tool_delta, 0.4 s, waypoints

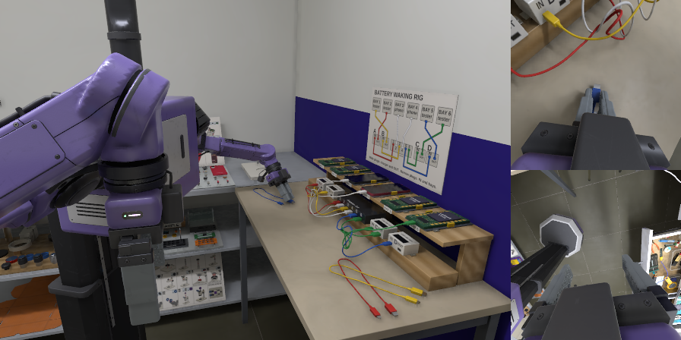R -128 241 333, 0 100 0, 21 0 -98, 94. L 135 529 1293, 43 79 -43, -71 0 -70, 16. Base. Camera 556, 0 30 95, 100 1 0

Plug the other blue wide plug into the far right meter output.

R500500500 L586555499507500491484 B500500500
